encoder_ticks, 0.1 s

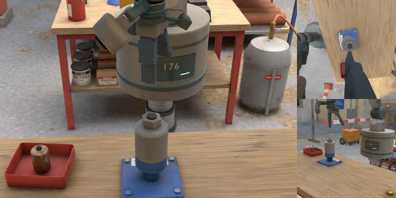R joints 22 30 95 0 54 106, 559 -210 293, 1 0 -100, 79 -61 0, 90. Torso joints 267. Camera 1311 -430 721, -82 24 -53, 28 96 0
2296,2386,3134,2053,2667,3249,90,267

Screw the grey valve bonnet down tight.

2296,2376,3137,2053,2678,3249,90,267
